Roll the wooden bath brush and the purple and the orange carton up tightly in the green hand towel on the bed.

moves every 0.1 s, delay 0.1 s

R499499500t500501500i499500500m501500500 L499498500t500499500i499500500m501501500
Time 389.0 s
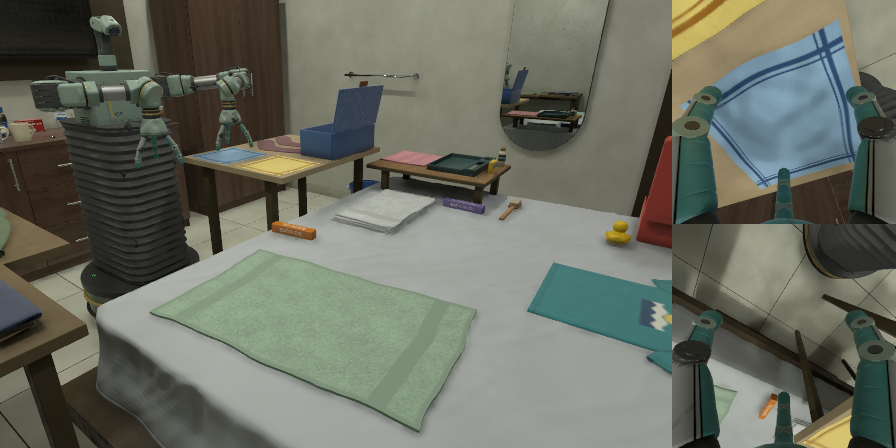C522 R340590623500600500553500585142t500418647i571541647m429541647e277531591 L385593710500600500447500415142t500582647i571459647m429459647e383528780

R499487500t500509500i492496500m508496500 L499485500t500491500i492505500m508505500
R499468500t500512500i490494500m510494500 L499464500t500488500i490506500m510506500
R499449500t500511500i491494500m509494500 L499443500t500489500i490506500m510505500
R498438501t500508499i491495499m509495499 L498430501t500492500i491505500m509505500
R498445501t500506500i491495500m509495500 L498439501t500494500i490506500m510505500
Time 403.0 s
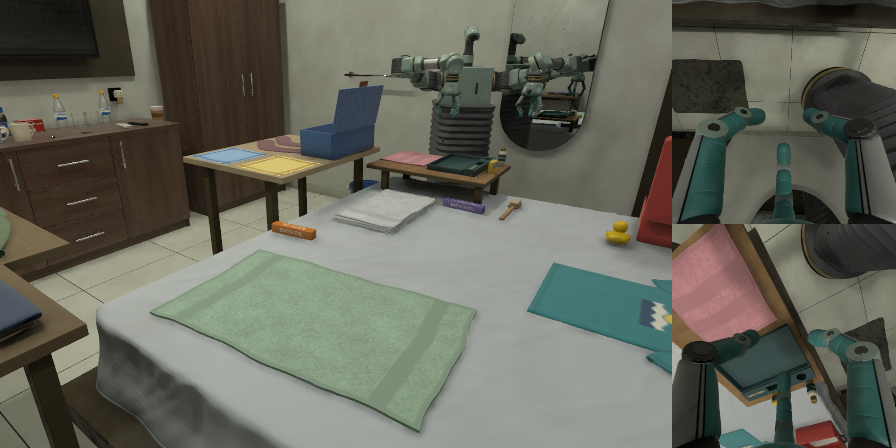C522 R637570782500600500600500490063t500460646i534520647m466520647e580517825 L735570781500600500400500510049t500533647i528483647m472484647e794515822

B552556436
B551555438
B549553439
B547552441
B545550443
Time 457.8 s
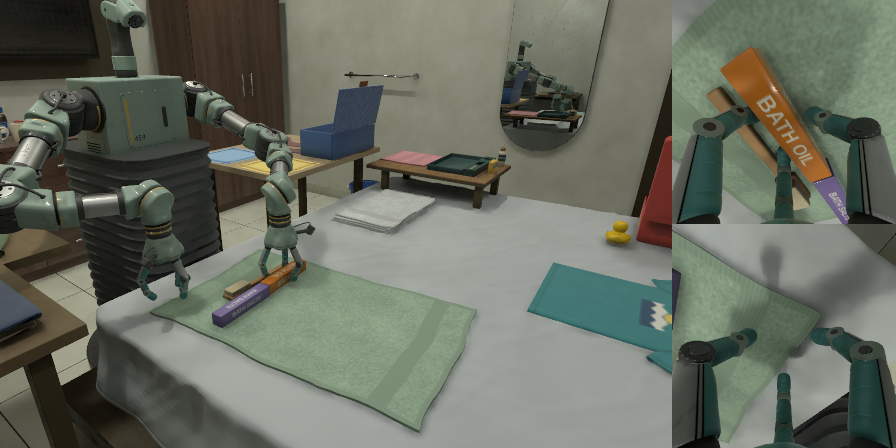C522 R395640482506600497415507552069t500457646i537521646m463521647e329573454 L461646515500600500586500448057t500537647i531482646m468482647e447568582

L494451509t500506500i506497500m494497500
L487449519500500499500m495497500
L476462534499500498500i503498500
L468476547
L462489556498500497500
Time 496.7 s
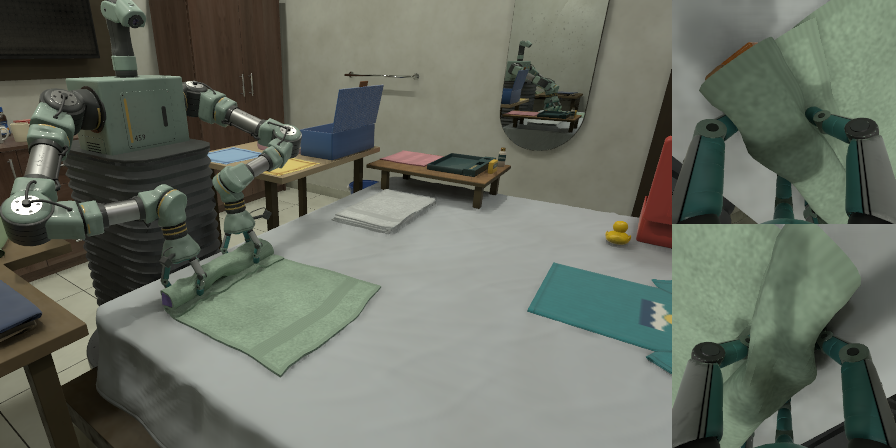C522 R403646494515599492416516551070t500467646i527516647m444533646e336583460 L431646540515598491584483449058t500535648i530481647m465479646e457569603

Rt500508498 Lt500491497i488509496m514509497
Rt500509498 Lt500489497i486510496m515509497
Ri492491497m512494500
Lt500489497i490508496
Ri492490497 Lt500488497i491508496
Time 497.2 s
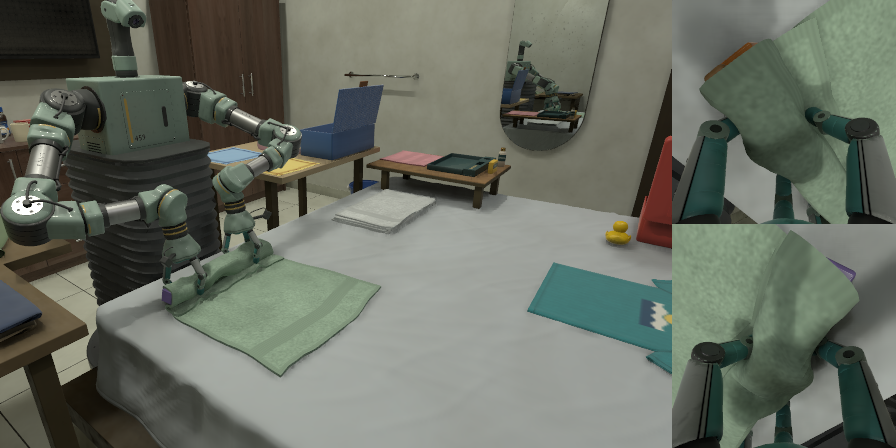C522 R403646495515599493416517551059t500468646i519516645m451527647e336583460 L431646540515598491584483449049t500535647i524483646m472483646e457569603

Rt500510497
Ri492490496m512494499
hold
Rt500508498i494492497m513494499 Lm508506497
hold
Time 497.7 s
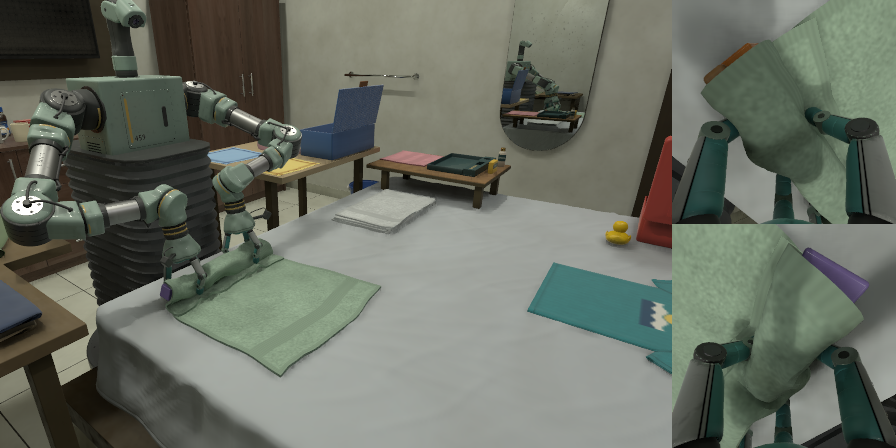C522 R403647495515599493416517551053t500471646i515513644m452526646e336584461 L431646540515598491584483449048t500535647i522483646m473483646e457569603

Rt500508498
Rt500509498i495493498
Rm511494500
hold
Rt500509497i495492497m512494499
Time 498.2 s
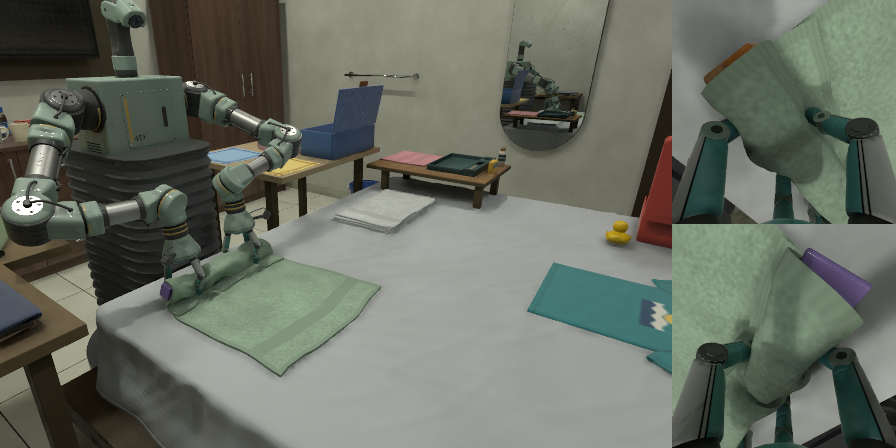C522 R403647495515599492416517551050t500472646i513512644m454526646e336584461 L431646540515599491584483449047t500535647i522483646m473483646e457569603

Rt500509497i495492497
Rm512493499
Rt500509497i495493497
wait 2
R498498500503500507500 L499497501504500507500
R498496501507500514500 L498495501508500513500
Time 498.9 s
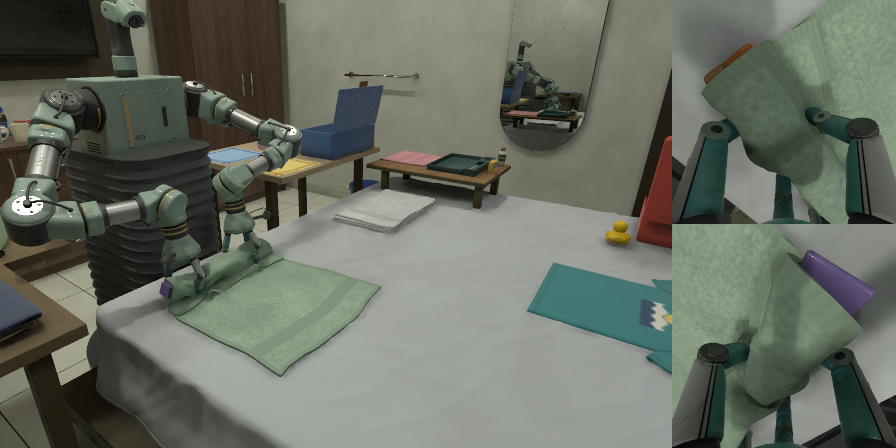C522 R403647495515599492416517551047t500473646i511511644m456525646e336584461 L431646540515599491584483449047t500535647i522483646m473483646e457569603

R498494503510500520500 L498493501512500520500
R498492504512500523500t500510497i496492497m509495499 L497491500514500523500
R499490505514500524500m507495499 L497491500514500524500
R499490505514500524500t500511497i496493498 L496490499514500524500
R500491506515500524500i496493498 L497491499514500524500
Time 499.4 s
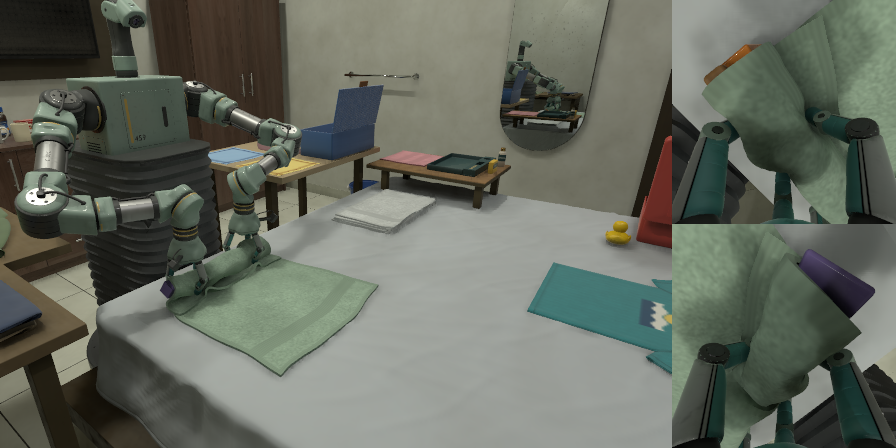C522 R402645496489599506415488552040t500473646i510510643m463523646e345579461 L430645540490599507585512449045t500535647i520483645m476484645e457568601

R500492505515500523500t500511497i496493498m505495499 L497492499514500524500
R501493505515500523500i495492498 L498493499514499524500t500487497m505506498
R501493504514500523500t500512497 L498493498514499524500
R501493504514500524500i497493498 L499494498514499524500
R502494504514499524500t500510497i499494499m500498500 L499494498514500524500
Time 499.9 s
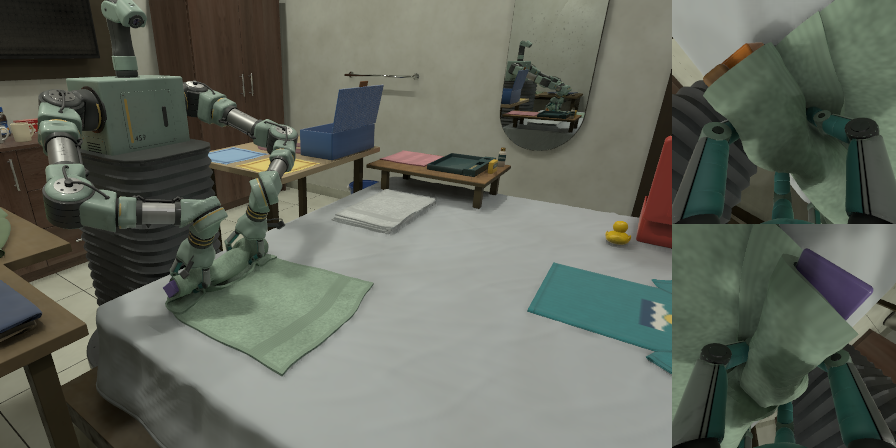C522 R401643498460589524424453546036t500474647i508510644m467522645e357575464 L428642540460588525576547455044t500536647i520483645m478484645e454568594

R502495504514499524500t500509498i500495500m498499501 L499495498514500524500
R502496504514500522500t500508498i501496501m497499501 L499495498513500523500
R501496503510500516500t500507498i502496501m496500501 L499495498509500517500
Rt500507498
Ri501496500m497499500 Li495509498
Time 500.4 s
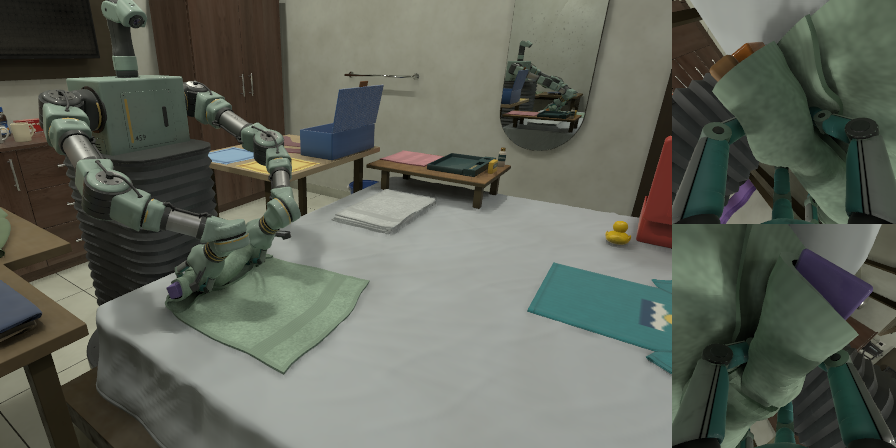C522 R401641499438568538441427536039t500474648i510510646m464523646e372574474 L428641540438568538559573465043t500536647i519483645m479484644e445569579

Ri501496500m497499500
Rt500506498
Ri501496500 Lm503506499
Ri501497500m498499500 Lt500485496
Rt500506499
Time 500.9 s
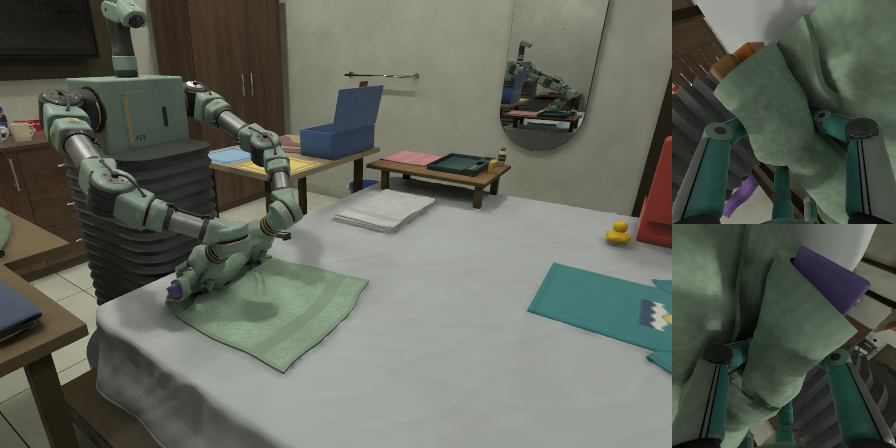C522 R401641499436567538443426535041t500474648i511510646m462524646e374573475 L428640539436567539557574466042t500536647i518484645m479484644e443570577

R499498502i501497500 L498498503
R499498502500500500500 L497498503m503506498
hold
hold
hold
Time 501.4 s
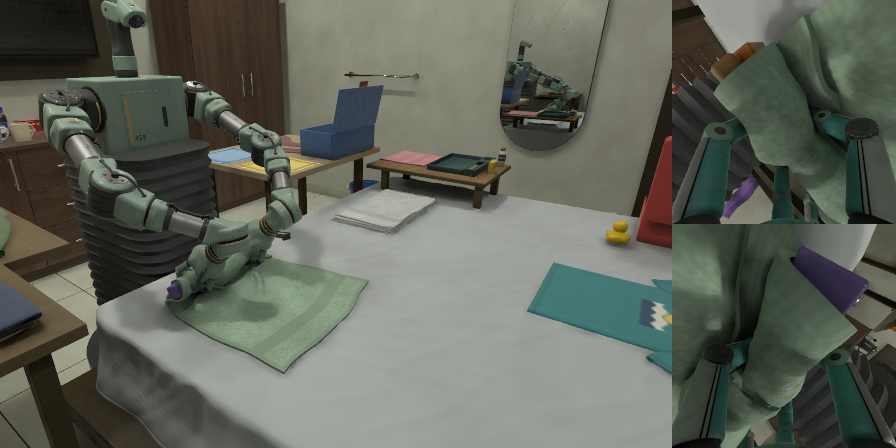C522 R401641499436567538443426535042t500474648i511510646m462524646e374573475 L427640540436567539557574466042t500536647i518484645m479484644e444570577

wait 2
R501497500496500493500i501497500 L501498501497500495500
R503497499492500487500t500503498i505499500m502496500 L504498499494500490500t500489497i500506499m499504500
R505496497488500481500t500493499i516506501m503496501 L508497497491500485500t500501499i513498501m488497502
R508496496487500479500t500481498i527512500m498499500 L510496495489500483500t500509499i521494501m481493502
R513496493488500479500t500480498i527513499 L514496493488499481500t500510499i522493501m481493502
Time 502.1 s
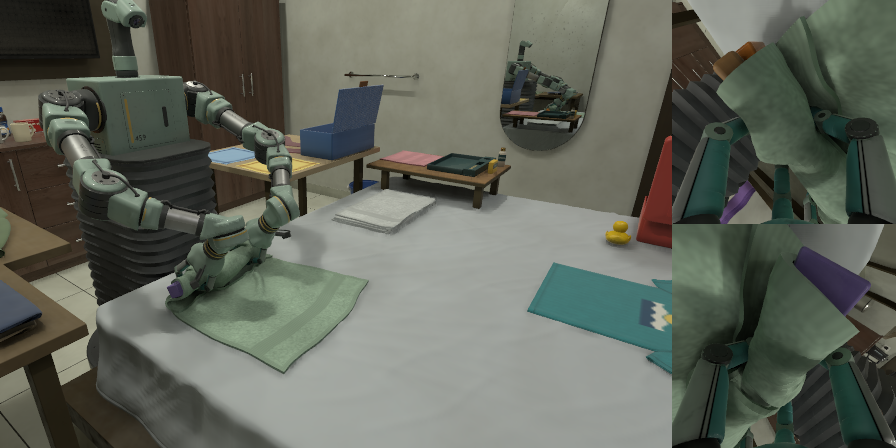C522 R402641499443574534436433538045t500472648i516511647m462523646e370573472 L428640539442573536562569462044t500537647i520483645m478484645e447568581

R517497491489500481500t500496499i507503499m507496500 L517496490487499479500t500501500i510498501m494498501
R522497487490500482500t500494499i505502499m501499500 L522496487487499479500t500506500i507497500m494497500
R526497485490500483500t500487500i507504500m494503500 L526495484487500479500t500508500i506497500m493496500
R529496482490500483500t500488500i510506500m490505500 L529495483488500481500i507496500m491496500
R529496482490500483500t500495501i510504500m490504500e497505501 L528496483489500483500t500504500m492497500
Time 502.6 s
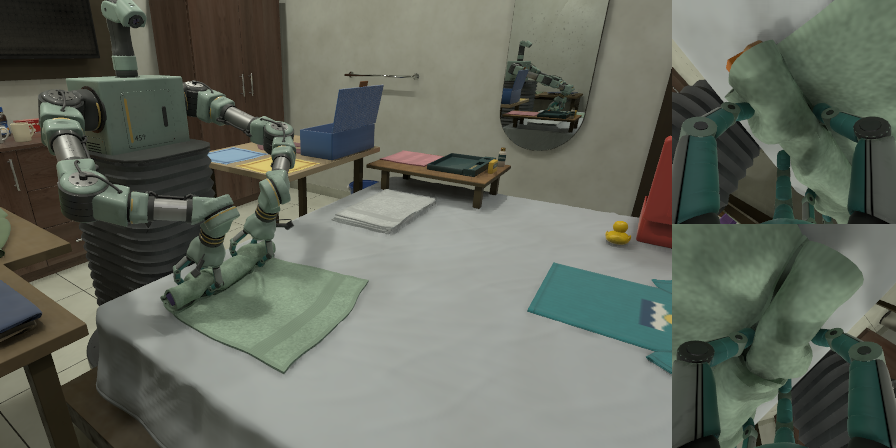C522 R409641495463590522422457546073t500454646i537523646m463523647e364572467 L436640535463590523577544454078t500547647i541477647m460476647e453563588

R521497486492500487500i508501500m492501500 L522497487492500487500i504498500m494499499
R513499492i506498500
Rt500501500i504495500m497496500 Li501501500m499502500
Ri502494501m499495500 L502500500i500502500
Ri500494501m500494500 Li499503500m501503500
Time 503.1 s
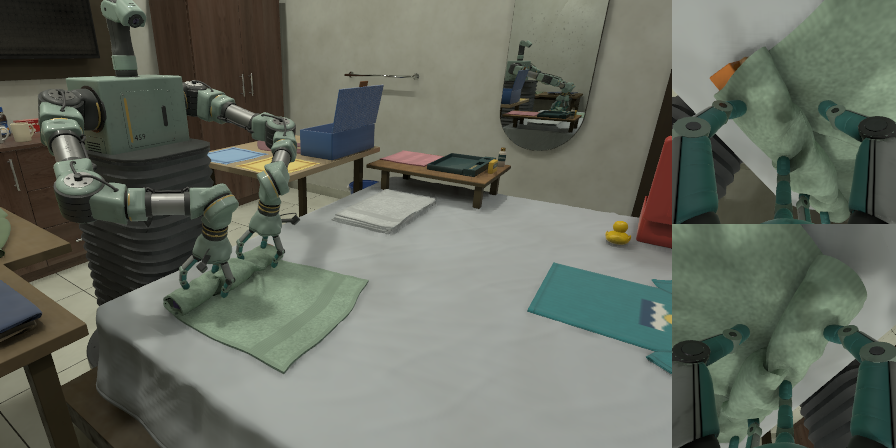C522 R418639490477596514417473550094t500448647i548530646m452530646e363573467 L444639530477596514583527450092t500552647i547472647m452472646e454560589

Ri499493501m501494500 Li499503500m502504500
Ri498493501m502494501 Li498503500m503504500
Ri497493501m503494501 Li498503500
R502503498498500498500t500497500i500495501m500496501 L504501499499500498500t500502500i501501500m500501501
R510502493496500495500i499495500m501496500 L512502494497500495500
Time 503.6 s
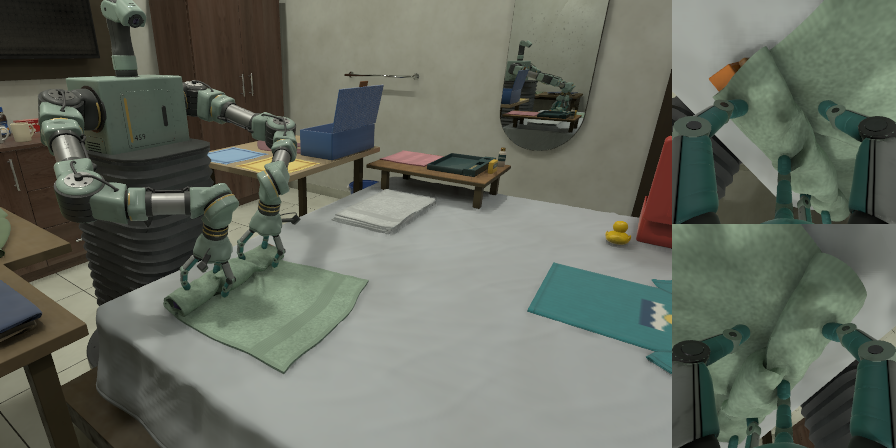C522 R418639490478596514417474550092t500449647i548528647m452527646e363573467 L444639530478597513583526450089t500552647i546474646m453474646e454560589

R519501488494500491500 L521502489495500491500t500502500
R527500483493500488500i499494500 L527500484493500488500i501500500
R531500481492500486500i499495500m501496501 L531499482492500486500
R532501480491500485500m501497501 L533499481491500485500
R528490483491500485500i499500501 L529489483491500485500i500499500
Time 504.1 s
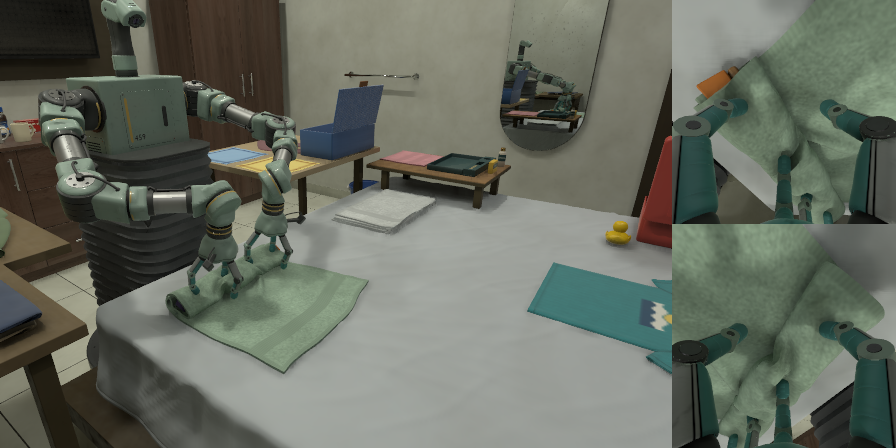C522 R425639485487599508415485551091t500446647i548523646m452525646e364573467 L451639525487599507585515449092t500554647i547474646m453473647e454559588

R520472488492500487500i499503500m502500500 L521471488492500487500
R504458496493500490500t500496500i503506500m498502500 L504458498494500490500t500504500i503497500m497497500e511478513
R483456505495500492500m497504500 L484456512496500493500
R462465513496500494500i503504500m496504500 L463464525497500494500t500504500
R446476519497500495500m498503500 L448476535498500495500
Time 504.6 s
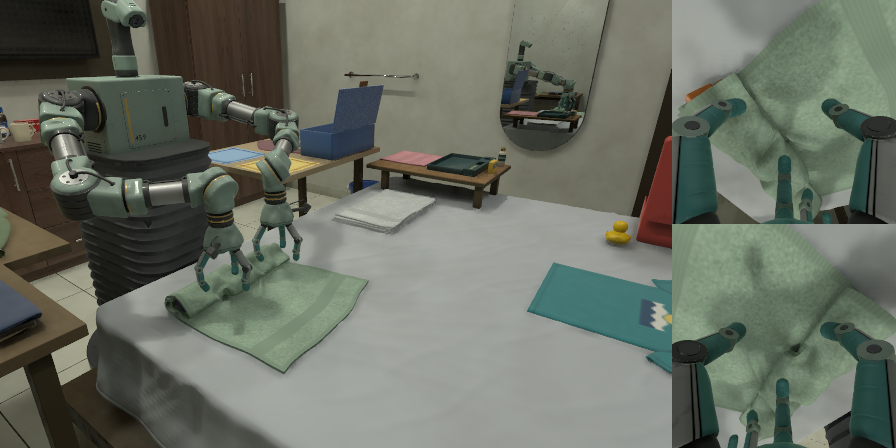C522 R432630481503600498414504551095t500443647i549527647m452526647e362570464 L458630521503600498586496449097t500556647i549472646m451472647e457554591

R447485519 L449486534498500497500
R461492514 L464492525
hold
hold
hold
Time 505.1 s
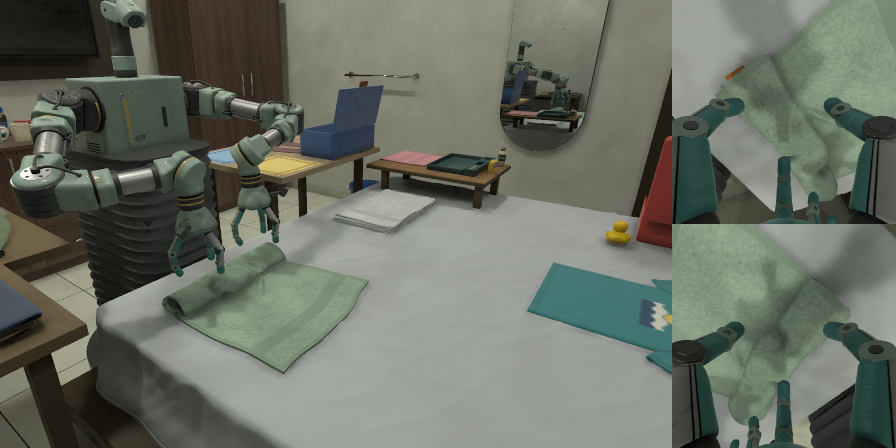C522 R416624486508600495415509551099t500442647i550529647m450528647e349567457 L443624531508600495585491449099t500558647i550471646m450471647e461550599

hold
hold
hold
L499499500
L500499499
hold
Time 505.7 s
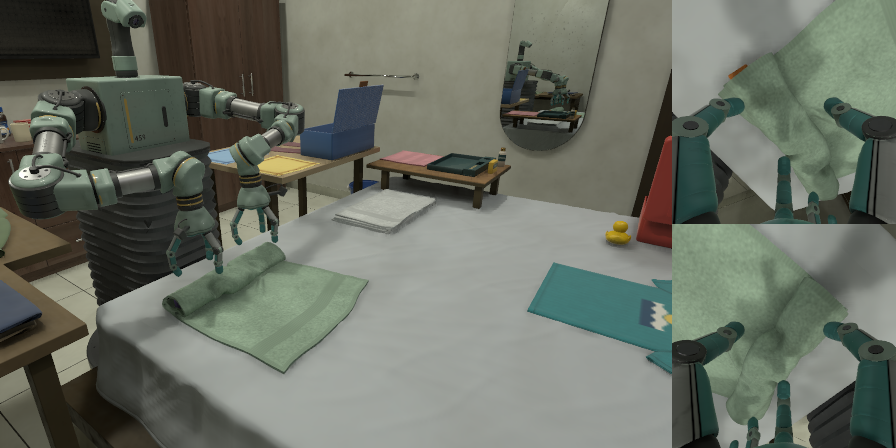C522 R416624486507600496415509551099t500442647i550529647m450528647e349566457 L443624531507600496585492449099t500558647i550471646m450471647e461550599

hold
hold
hold
R493508511t500492500i507504500m493504500 L489509504t500507500i507496500m493496500
R486517520501500501500t500484500i515508500m486509500 L478518507t500516500i514492500m486492500
R481527527t500478500i519511500m481511500 L470528509501500501500t500524499i520488500m480488499
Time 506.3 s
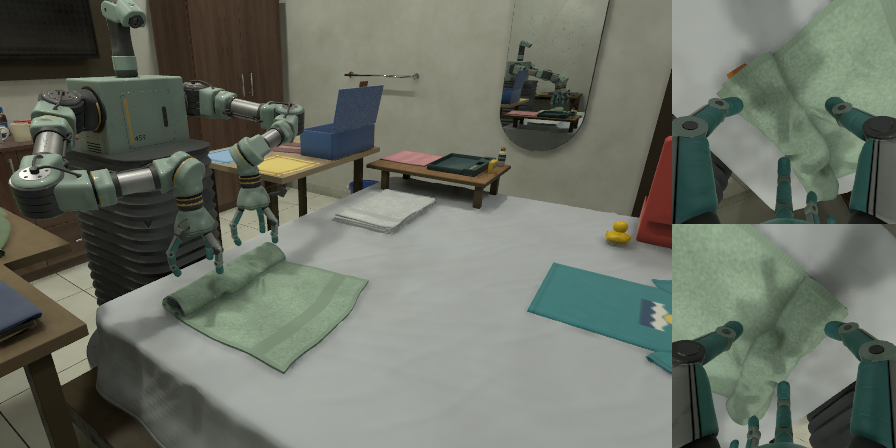C522 R415625487507600496415509551107t500438647i553531647m447530647e349567457 L442625531507600496585492449107t500562647i553469647m447470647e461551599

R481532527t500485499m486508499 L471532508t500517500i515491500
R487535519 L480536506
R493537511t500498500 L489537504m498499500
R498538505t500499500 L496538502
R500537502t500506501i497498500m504498500 L500537501t500494500i496502500m505503501
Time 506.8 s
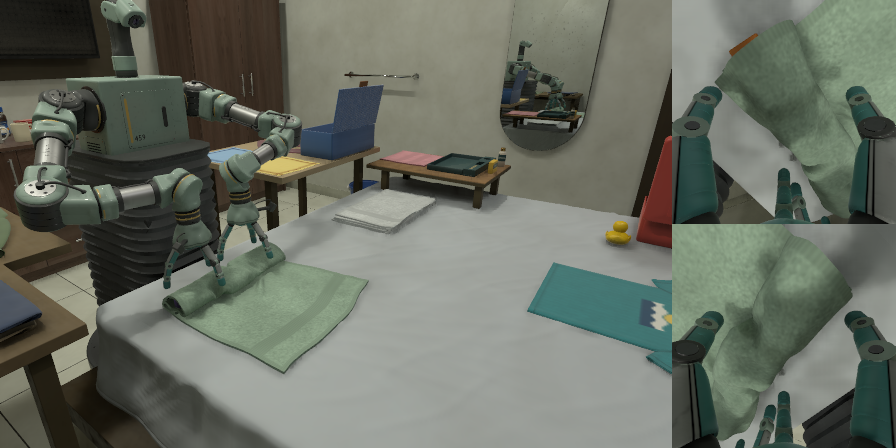C522 R410638494506600496414507551142t500419646i570540647m430540647e347575459 L434638533506600497586493449142t500582647i571459647m429459646e458559597

R501527500499500499500t500514500i490494500m511494500 L502527502499500499500t500488500i490506500m511506500
R501515499498500497500t500512500 L504515502498500497500t500489500i490506500m511506500
R501505498497500496500t500508500i491495500m510495500 L505505503497500496500t500491499i491506499m509505499
R501500499497500495500t500505500i491495500m510494500 L506500503497500495500t500494500i490506500m510506500
R501498498497500495500t500504500i490494500m510494500 L506499503497500495500t500494500i489506500m510506500
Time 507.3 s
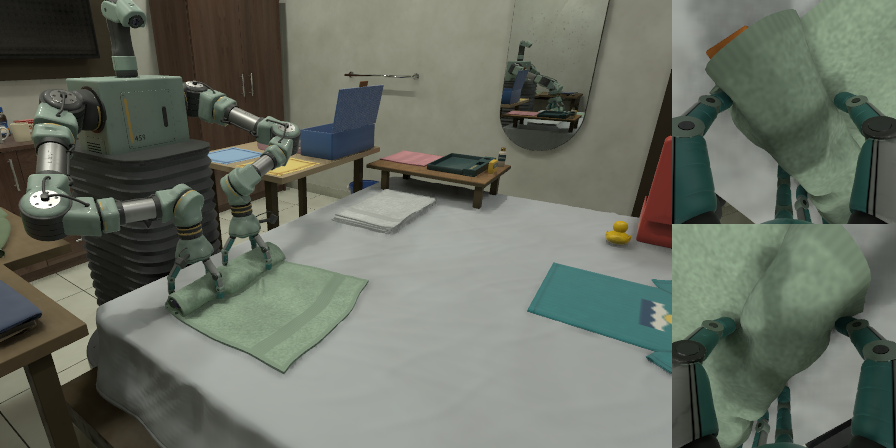C522 R410646494508600495415510551119t500433647i560535647m443533647e345581462 L435646534509599495585490449120t500568647i560465646m442466647e456566598

R502498498497500495500t500505500i490494500m510494500 L506499503497500496500t500495500i489507500m511506500
Rt500506500i490494500m510494500 Lt500494499i489507500m510506500
Rt500507500i489494500m510494500 L503499501498500498500t500493499i489507500m510506500
Rt500508500i489493500m510494500 Lt500492500i489507501m510506500
Rt500508500i489493500m510494500 L501499501t500492500i489507500m510506500
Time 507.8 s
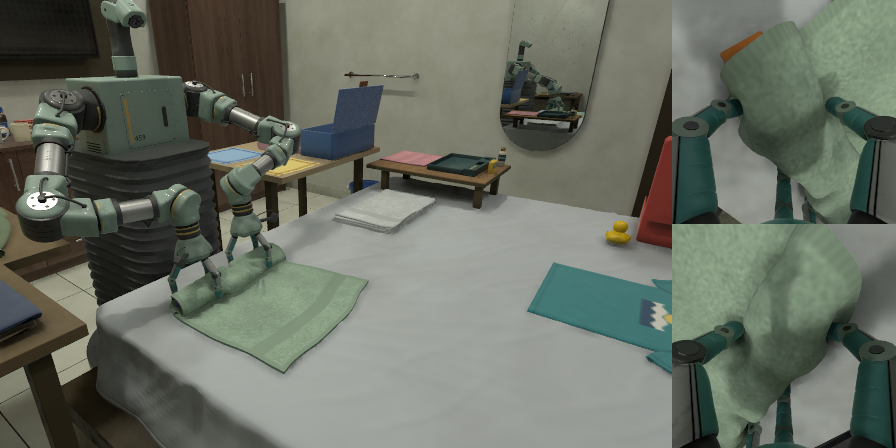C522 R411646493513599492415515551092t500442647i548528646m458524647e344582462 L437646534513599493585485449094t500559646i547472646m456474647e457566599

Rt500508500i490493500m510494500 Lt500491500i490507500m510506500
Rt500508500i490494500m511494500 Lt500490500i490507500m510506500
Rt500509500i490494500m511494500 Lt500489500i490507500m510507500
Rt500512500i490494500m510494500 Lt500502500i500501500m511507499
Rt500512500i489494500m506496500 Lt500496500i497503499m504503499
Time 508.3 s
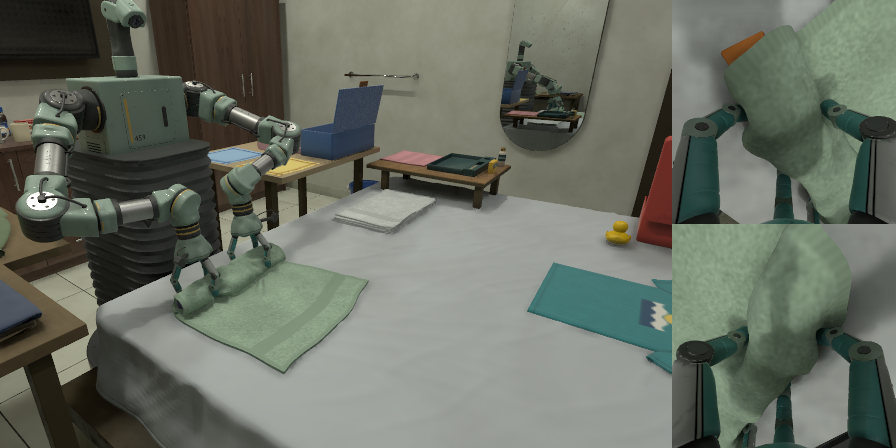C522 R411646493513599492415515551065t500455647i536521647m469518648e344582462 L437646534513599492585484449076t500553647i538476647m465479647e457566599

Rt500513500i490494500m506496499 Lt500491499i492506498m507505497
Rt500512499i495497499m503498498 Lt500486499i488509497m510507496
Rt500503499i497498499m505497498
Rt500507498i492494498m510493497 Lt500488499i490507498m510507498
Rt500510497i488491496m515490496 L499499501t500489499i492505499m509506498
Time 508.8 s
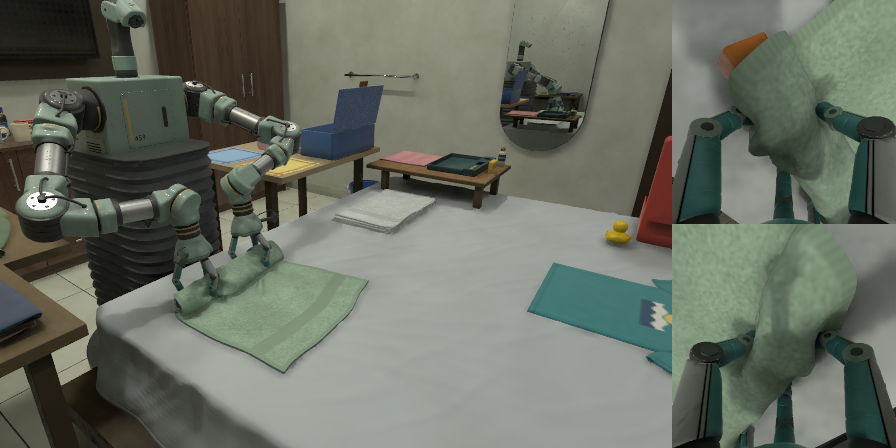C522 R411646493513599492415516551056t500463648i531520647m470519648e344582462 L437646534514599492585484449061t500548646i530482645m472483645e457566600

Rt500512496i486490495m517489494 Lt500489499i492505499m509505498
Lt500489499i493505499m508505498
Lt500489498i493505498m508505498
Rm511491495 Lm508505498
Lt500489498i494504498
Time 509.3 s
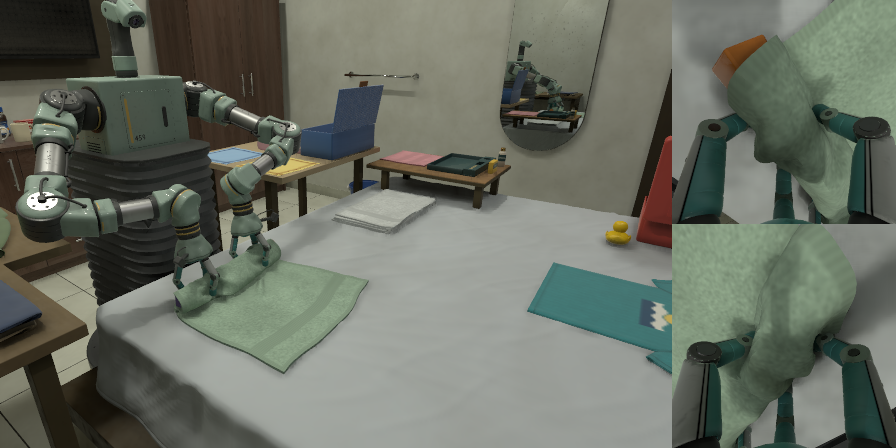C522 R411646493513599492415515551048t500464646i526518646m477516646e344582462 L437646534514599492585484449049t500543646i524485645m477486644e457566600

Lm507505498
Rm510491496 Lt500490499i494504499m507505498
Lt500490499
Lt500490499m507504498
Lt500489498i494505498
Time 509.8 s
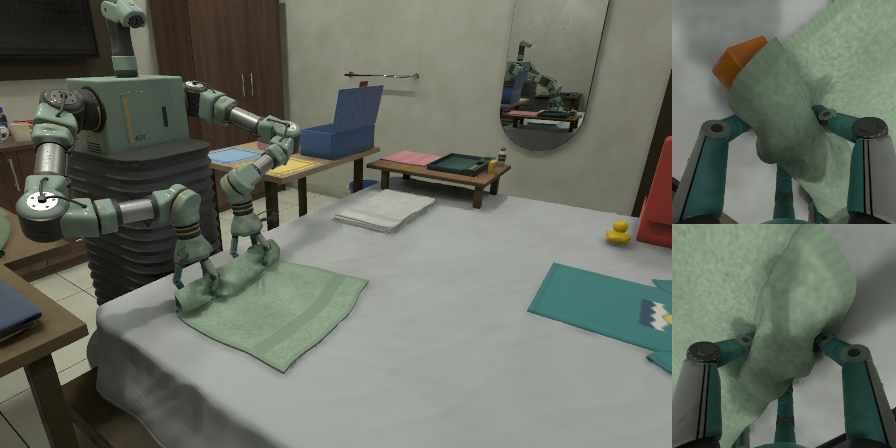C522 R411646493513599492415515551048t500464646i525518646m477516646e344582462 L437646534514599492585484450045t500541646i522486645m479488645e457565599

R498497501503500505500 L497498503504501505500m508504497
R495496503507500511500 L494496505507501512500t500489498
R493493504510500517500 L492493506511500518500
R492492505512500521500e522488503 L490491507513500521500t500489498i494504498m508504497
R492491506513500522500 L489490507514500523500
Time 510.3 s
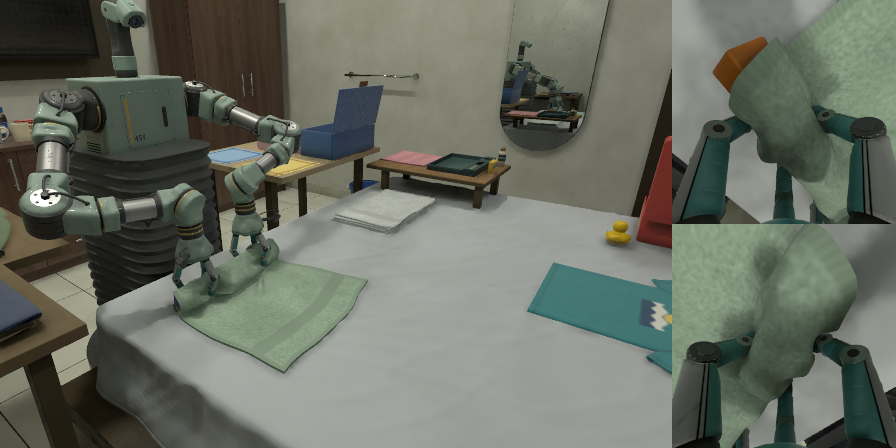C522 R410645494503600498414503552046t500464646i524518646m478515646e346580462 L436645535504600498586496449042t500539646i521487645m480488645e457565599

R492490506514500522500 L489490506514500523500t500490498i495505498m508505497
R492490505514500522500 L490490505513500523500t500490498
R493490505513500522500 L491490505513500523500i495506497
R493491504513500523500 L493490505513500523500m508505497
R494491504513500523500 L493490505513500523500
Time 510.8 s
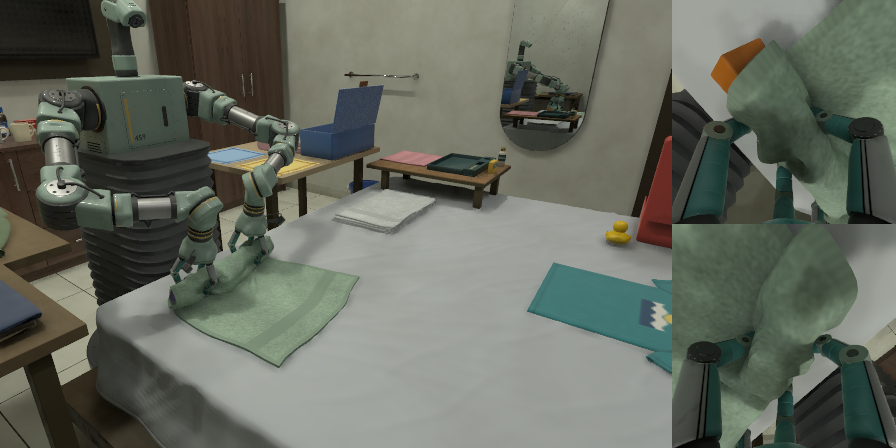C522 R406643496474595516418470549045t500464646i524518646m479515646e355575463 L432642538475596516582530451040t500537646i520486645m480489645e456564595

R494491504513500523500 L494491504513500523500i495506498
R494492504513500522500 L494492504513500523500
R495493504513500522500 L494493504513500523500
R495493503513500522500 L495493503513500522500t500490498
R497494502510500517500 L496494502510500517500m509505497
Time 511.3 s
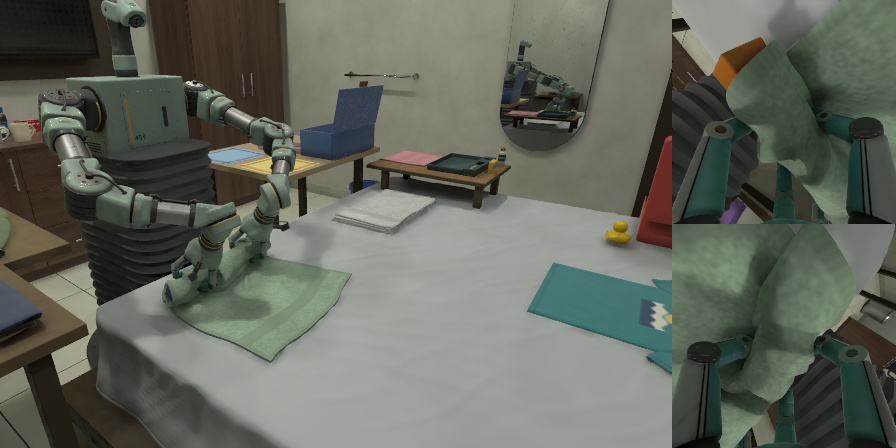C522 R403640498449580531431440541044t500464646i523517646m480515646e366572468 L429639539449580531569560459039t500537646i519486645m481489645e452565587

L497495502
Li495506497
hold
hold
hold
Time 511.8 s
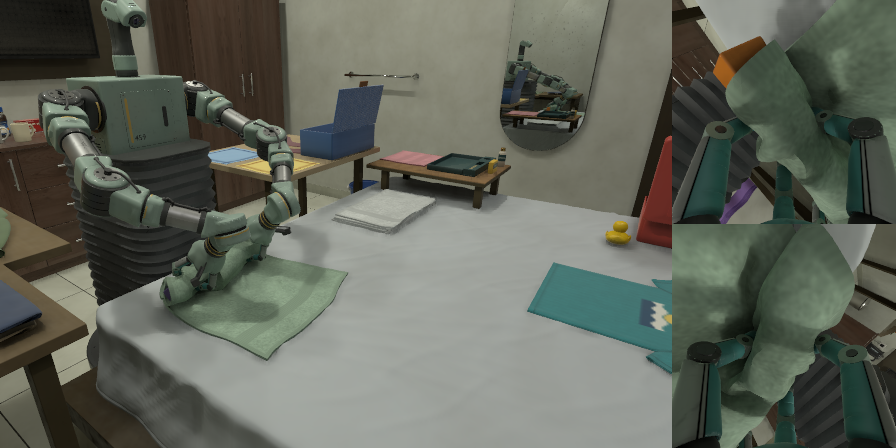C522 R403639498440571536439429536044t500464646i523517646m480515645e372571473 L428638540439571536561571464038t500537646i519486645m481489645e448566581

hold
R502500499496500494500t500511498i494493497 L504501499496500493500i496505498m508505497
R506501497492500487500t500508499i498495499m501495499 L509503496492500486500t500493499i501503500m502501499
R511501493488500481500t500496500i511502501m487503501 L515504492488500480500t500503500i514495501m487493501
R516501490486501478500t500500499i509501501m488503501 L519503489486500478500t500499501i512496502m488494501
R521499487486501477500t500492500i516506501m481507501 L522501487486500478500t500508500i519492501m481490500
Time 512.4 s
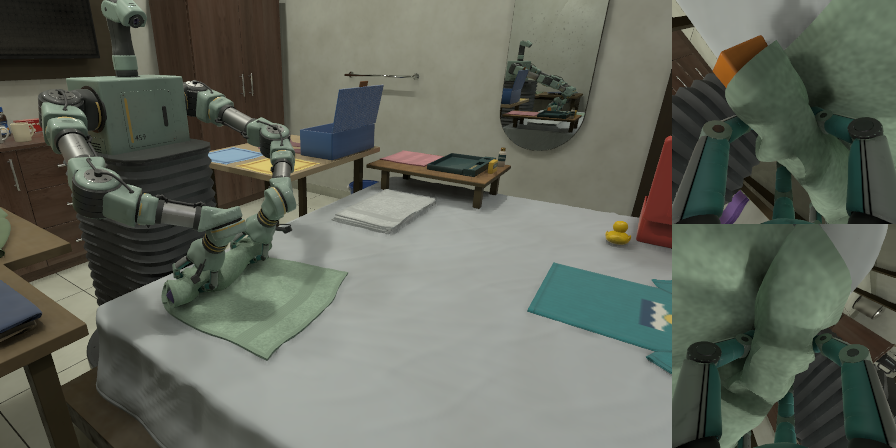C522 R405640497449580531431440541052t500461647i527518646m475517646e369571470 L431639538449580531569559459048t500538646i525484646m476485646e450565584

R525497486487501478500t500486499i519509499m478510499 L525498485486500479500t500515500i522489500m477488499
R528493484488500479500t500485500i519509499m479509499 L527494483487500479500t500517499i521489499m481489499
R528492484489500481500t500493500i508504499m483506498 L528492483488500481500t500511500i509495500m491495500
R522492488491500486500i500501500 L521493487491500486500t500501500i499500500m500500501
Rt500502500i496499500m494498499 Lt500497501m503502501
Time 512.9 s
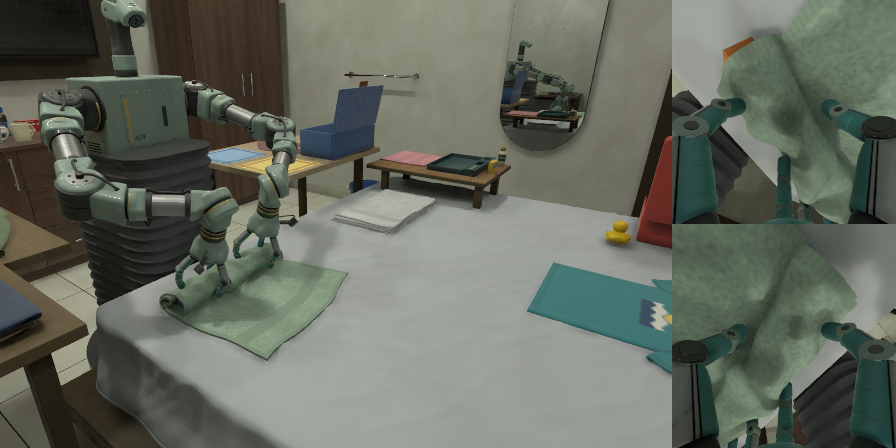C522 R415639491473595517419468549095t500447647i548527646m450532645e363571466 L441639532473595516581531451095t500555646i548473646m452473646e454560589

Rm498495500 Lt500496500
R502499500499501498500m500493501 Lm502501500
Rm502491501
Rm503490501
Rm505488501
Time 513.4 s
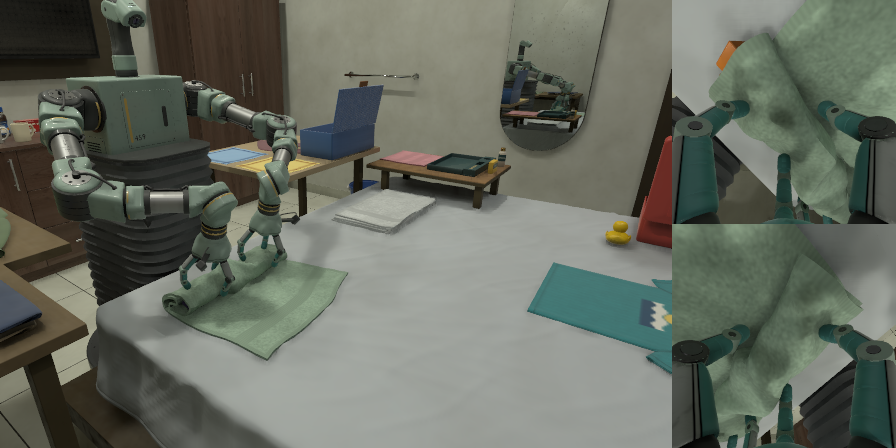C522 R417638489478597514417474549093t500449646i545526646m449533645e362571466 L444639530478597513583526450087t500551646i545474646m455474647e455559589

Rm505487501
Rm506487501
Rm507487501
Rm507487500 L500499502
Rm507488500
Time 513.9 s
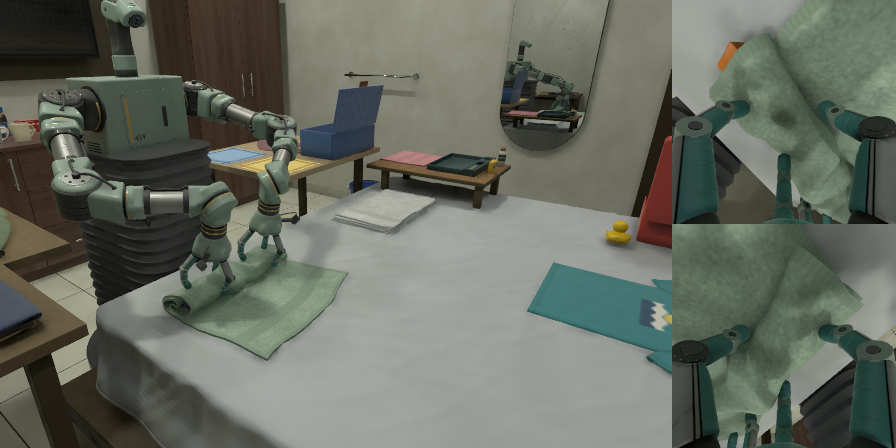C522 R418638490478597514417474549089t500449646i545526646m453528646e362571466 L444639530478597513583526450086t500551646i545474646m456474647e455559589

hold
Rm505490500
Rm504492500
hold
Rm503493500
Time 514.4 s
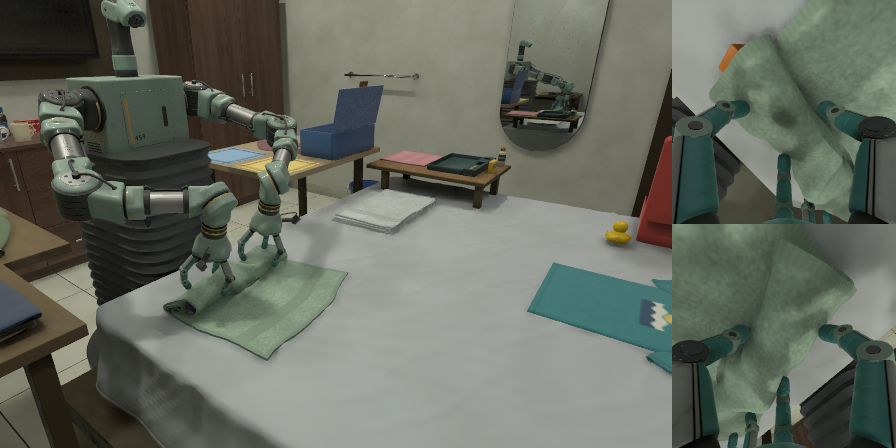C522 R418638490478597514417474549085t500449646i545526646m457523647e362571466 L444639530478597513583526450086t500551646i545474646m456474647e455559590

R503502497498500498500t500499500i501500500m501494500 L501501499499500497500t500501500i501500500m499500500
R510507493495500493500m500495500 L505503497496500493500
R518507488493501490500 L510502494494500489500
R524503485492501489500m500495499 L517498491493500489500
R528496483493501490500 L522495487494500490500
R530492483494501492500m499495499 L527494485494500491500
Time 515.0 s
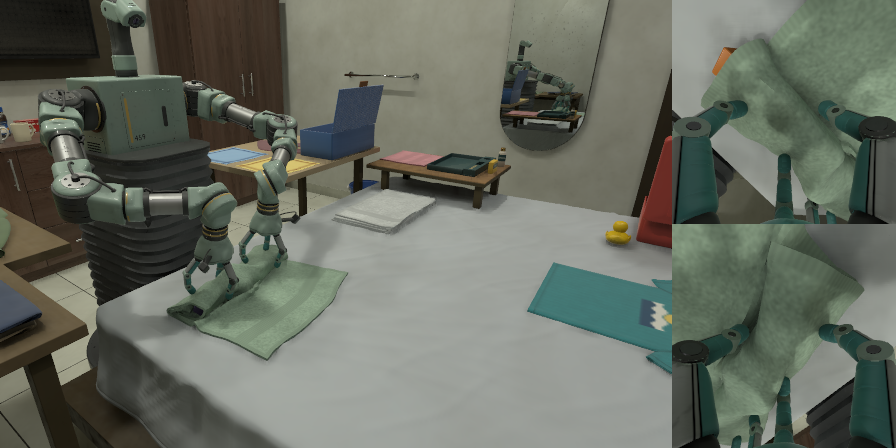C522 R422640487486599509415483550086t500448646i545526646m457524647e362573466 L446639529486599509585517449089t500552646i546472646m455475647e455559590

R530492482495501493500m498496500 L529497483495500492500i498503501
R530493483495501493500 L531500482495501493500i497505501
R525496485t500501500m497495500 L528503484496501494500i496508501
R517498490 Li494509501
R510500495498501498500m497493500 Li493512501
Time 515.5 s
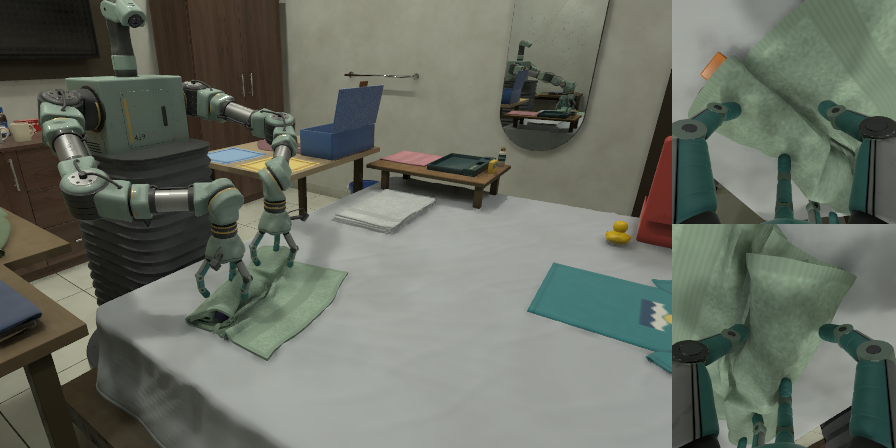C522 R433637480495600503414494551088t500447646i545526646m457528646e366572468 L456637523495600504586507449092t500552646i548465646m455475647e454557587

R505501498m497492500 L506506499i493513501
Rm497491501 Li493514502
Rm497490501 Li496517502m500499500
Rm496490501 Li497517502
Li496516502
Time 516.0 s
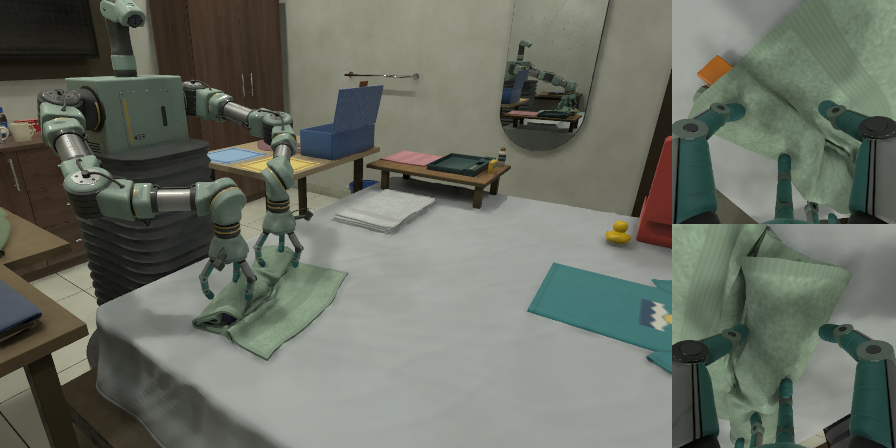C522 R435637479497600502414496551088t500448646i545526646m457528646e367572469 L459637521497600505586505449089t500552646i545470645m455475647e453556585

R500499501t500499500m494490500 L499504501t500501500i495510502m499499500
R499486502498501499500 L497490502496500500500i493502502
R497473502498501498500t500495500i504503500m490492500 L492474504496500499500t500505500i497497502m496497500
R493463503496501496500t500487500i511507500m481498500 L485463509495500497500t500513500i506490502m487492500
R489461502496501494500t500480500i518511500m473507499 L475458516495500494500t500520500i517481501m482490500e517477528
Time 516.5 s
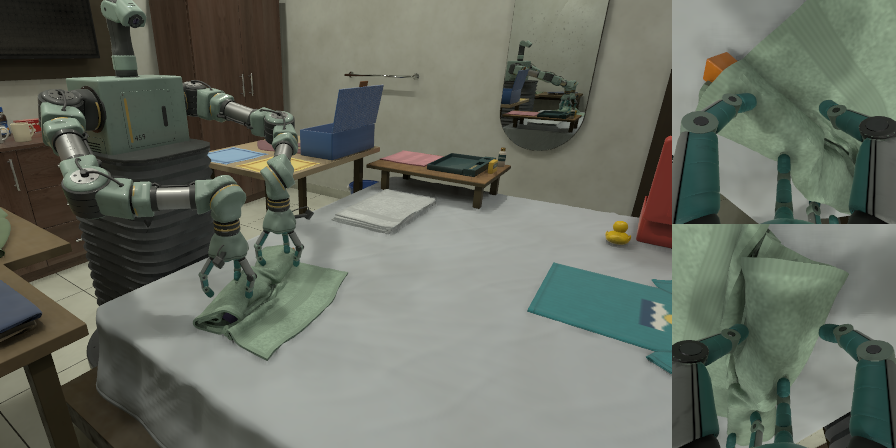C522 R435635479498600502414497551090t500446647i546526646m454523647e366570468 L459635521498600503586503448087t500553646i546484647m454473647e454555587

R483465500494501492500t500475500i522513500m468516496 L462463525494500492500t500526500i524478499m478488500e517481532
R481473498494501491500m484516498 L455471529494500491500t500517500i518483497e514487530
R485483498496500493500t500491500m499510500 L463482524495500493500
R491490499t500498500i502501500m508505502 L477490515t500502500
hold
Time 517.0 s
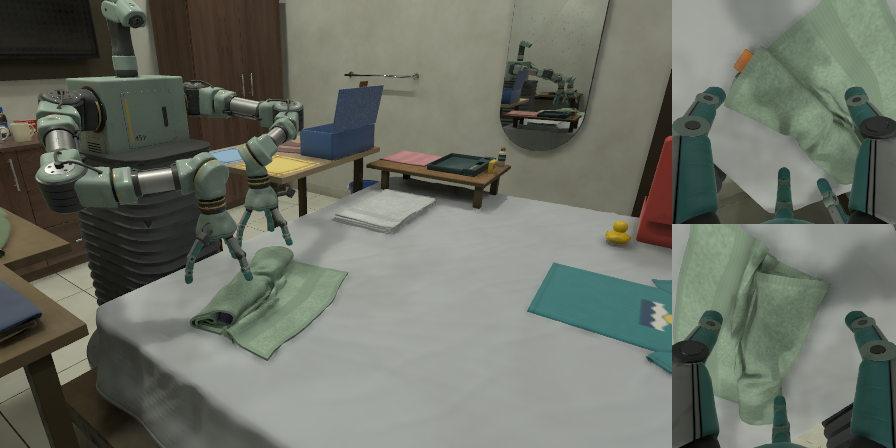C522 R430623478508600495415509552142t500418647i571541646m422539645e358565461 L448623528508600495585491449142t500581647i570461647m429459647e460548597

Rm503501501 Li501499500
hold
hold
R499503503499498499500 L498504501500493501500
R499508504499495499500 L497509500500486501500
